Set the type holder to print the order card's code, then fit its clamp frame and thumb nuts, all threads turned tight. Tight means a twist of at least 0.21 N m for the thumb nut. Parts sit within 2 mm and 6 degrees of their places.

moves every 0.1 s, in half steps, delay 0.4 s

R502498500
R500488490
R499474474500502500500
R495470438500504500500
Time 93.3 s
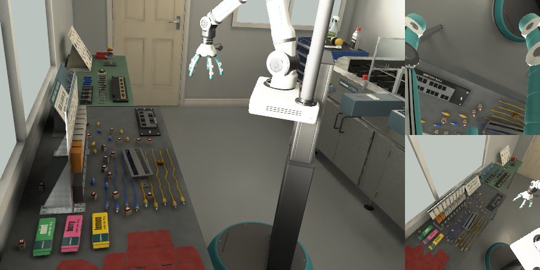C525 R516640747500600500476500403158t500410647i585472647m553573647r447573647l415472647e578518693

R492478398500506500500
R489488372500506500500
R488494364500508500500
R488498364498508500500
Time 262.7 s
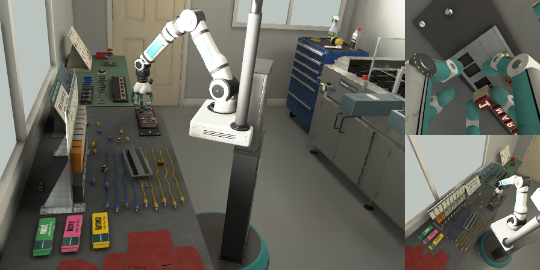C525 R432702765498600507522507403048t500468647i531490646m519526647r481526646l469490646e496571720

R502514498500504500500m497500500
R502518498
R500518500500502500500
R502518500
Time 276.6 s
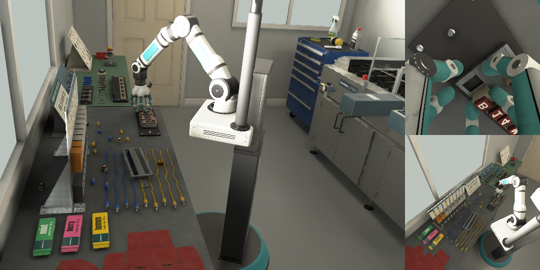C525 R430710772505600501515500401048t500468647i530490646m518526647r481526647l470490646e489580728

R502492500r499499501
R502486500
R501472496500502500500
R500460486500510502500r500499500
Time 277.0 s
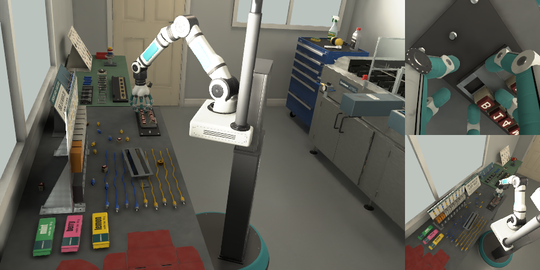C525 R430710773505600500515500401063t500461647i537488646m522533646r478533646l463488646e489580728

R496454456500534502500
R494458422502560500500
R493472402502576500500
R491490394502584502500
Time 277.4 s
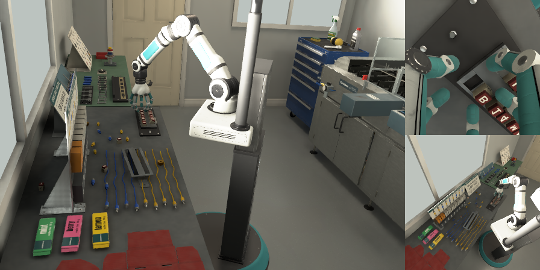C525 R430707772505600501515500401063t500461647i537488646m523532647r477533647l463488646e490579727

R491498394502584502500
R494500396502582500500
R492498398502582500500
R492498398500584500500
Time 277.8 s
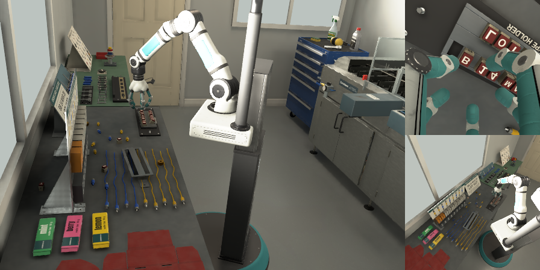C525 R429700761505600500483501401063t500461647i537488646m523532647r477532647l463488646e494572718

R492498398500584500500
R494500399502582500500
R492498398502582498500
R492498398500582498500
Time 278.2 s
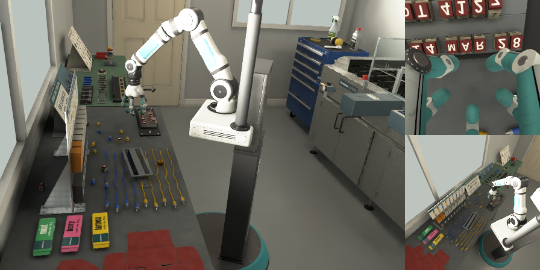C525 R426699735504600500424503435063t500461647i537488646m523532647r477532647l463488646e495568709

R492498400500582500500
R492498398500584498500
R492500396498586498500
R493514394498586498500
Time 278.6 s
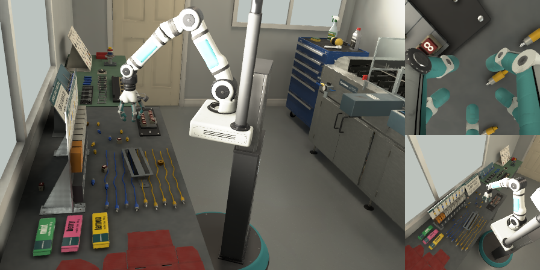C525 R424699712505600499400505492063t500461647i537488646m523532647r477532647l463488646e495567700

R494526399498582498500
R495536426498562498500
R497538458498538500500
R501526484498518500500
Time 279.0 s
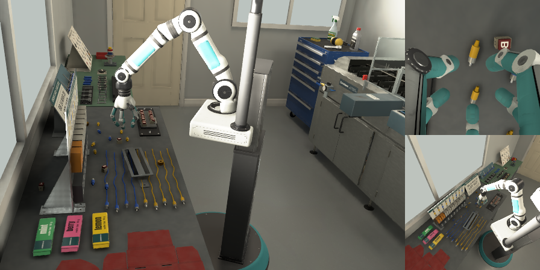C525 R422700689505600497414506552063t500461647i537488646m523532647r477532647l463488646e494567692

hold
R502498502
hold
hold
